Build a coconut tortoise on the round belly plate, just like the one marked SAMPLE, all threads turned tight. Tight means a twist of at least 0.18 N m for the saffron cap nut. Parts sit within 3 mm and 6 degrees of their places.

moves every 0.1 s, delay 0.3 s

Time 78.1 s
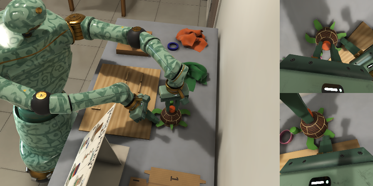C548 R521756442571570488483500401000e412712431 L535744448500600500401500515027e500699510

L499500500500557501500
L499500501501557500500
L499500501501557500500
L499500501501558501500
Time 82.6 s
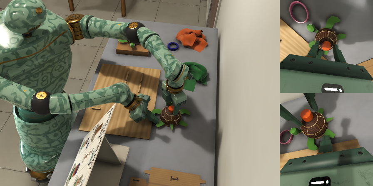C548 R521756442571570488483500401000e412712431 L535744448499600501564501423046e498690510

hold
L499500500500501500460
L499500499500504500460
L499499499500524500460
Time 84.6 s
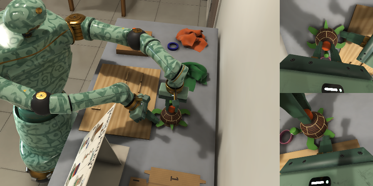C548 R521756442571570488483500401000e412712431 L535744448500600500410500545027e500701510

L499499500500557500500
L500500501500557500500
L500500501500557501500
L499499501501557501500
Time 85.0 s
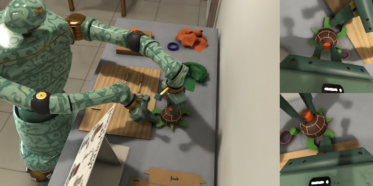C548 R521756442571570488483500401000e412712431 L535744448500600501473499596027e500703509

L499499500500557500500
L499500500500557500500
L499500500500557501500
L499500500500557501500
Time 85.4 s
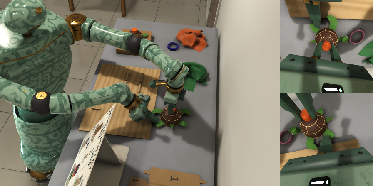C548 R521756442571570488483500401000e412712431 L536744448500600500562500578027e500706508

L499499500500553501519
L499499500500534500500
hold
hold
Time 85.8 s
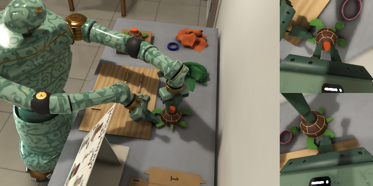C548 R521756442571570488483500401000e412712431 L535744448500600500599500512046e499709507

hold
hold
L499499501500477500500
L499499501500455500500e502492504
L500499500500445500500
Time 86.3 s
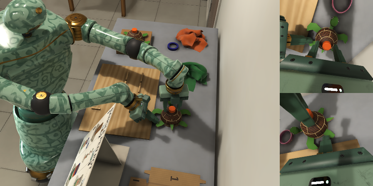C548 R521756442571570488483500401000e412712431 L535744448500600500599500511046e499710507

L500499500500444499500
L499500500500443499500
L499499501500444499500
L500499501499444500500
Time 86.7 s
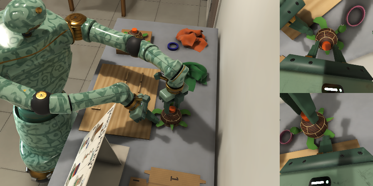C548 R521756442571570488483500401000e412712431 L535744448500600501569500572046e499707508

L500499500499444500500
L500499500500444500500
L499499500500444499500e501490502
L499499500500444499500
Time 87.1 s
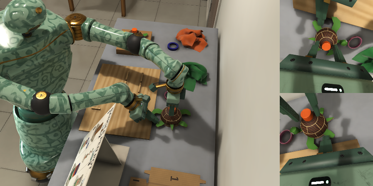C548 R521756442571570488483500401000e412712431 L535744448499600500484500599046e500705509

L500499501500444500500
L500499501500444500500
L500499501500443500500
L499499500500444499500
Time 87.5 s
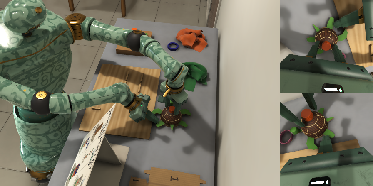C548 R521756442571570488483500401000e412712431 L536744448500600500423499564046e500701509

L499499501500444499500
L499499500500445500500
L500499501500444500500e499490500
L499499500500444500500
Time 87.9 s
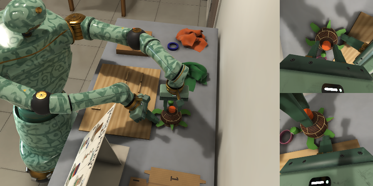C548 R521756442571570488483500401000e412712431 L535744448500600501403500477046e500699510

L499499500499444499500
L500499500499444499500
L500499501500443499500
L499499501500443500500
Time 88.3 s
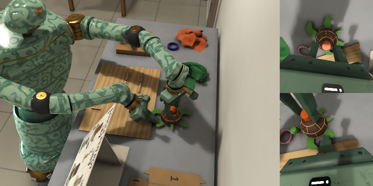C548 R521756442571570488483500401000e412712431 L535744448500600500450500413046e500695510

L499499500500444500500
L500499500499444500500e498491499
L500499500500448499500
L499499501500468499500
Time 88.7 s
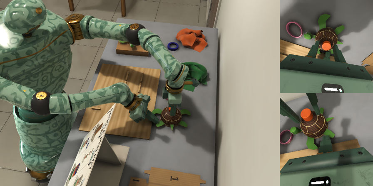C548 R521756442571570488483500401000e412712431 L536744448499600501521501402046e499693510

L499499501500488500500
hold
L500499500500500500500
hold
